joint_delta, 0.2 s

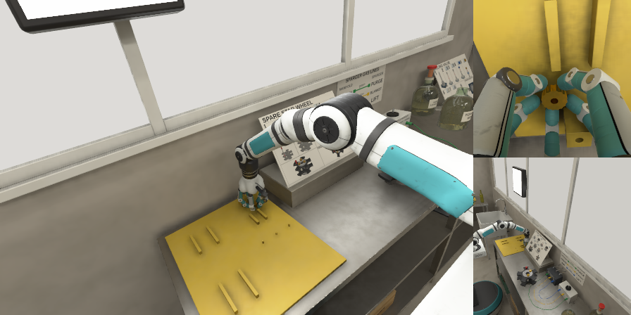R joints -4 64 60 0 53 -26, 766 53 846, 5 0 -100, 86 50 4, 31, tips 0 -23 146, 22 -7 146, 14 19 147, -14 19 147, -23 -7 146. Torso joints 701. Base. Camera 105 424 1489, 78 -39 -48, -52 -84 -16

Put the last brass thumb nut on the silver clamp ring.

R500500501500499500493t500504500i496501500m497496500r503496500l504501500 B500500500
